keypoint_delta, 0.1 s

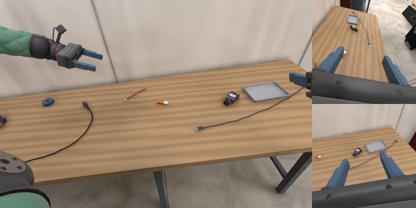R 319 234 325, 16 43 89, 98 -17 -9, 67. L -264 288 609, 92 39 -4, -3 -2 -100, 84. Camera 607, -7 65 75, 99 11 0

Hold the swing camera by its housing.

R488539519522507496495490503 L492515491514498533489486532
